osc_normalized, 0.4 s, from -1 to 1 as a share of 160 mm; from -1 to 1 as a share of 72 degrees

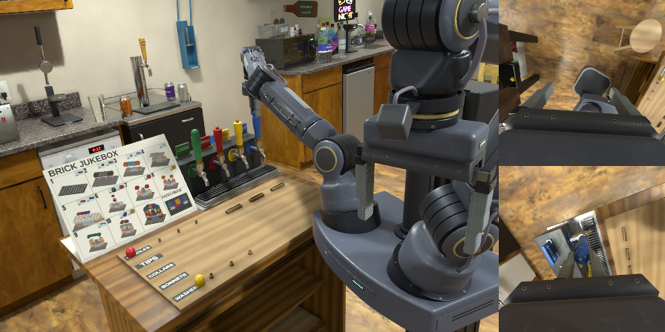R 70 -778 267, 0 -2 -100, -12 99 -2, 27. L 331 371 428, 0 0 -100, 42 -91 0, 110. Base. Camera 631 677 674, -31 -87 -38, -93 36 -8

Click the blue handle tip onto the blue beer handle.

[0.001, -0.003, 0.033, 0.000, 0.000, 0.000, 0.81, 0.000, -0.003, 0.001, 0.000, 0.000, 0.000, -1.00, 0.000, 0.000, 0.000]
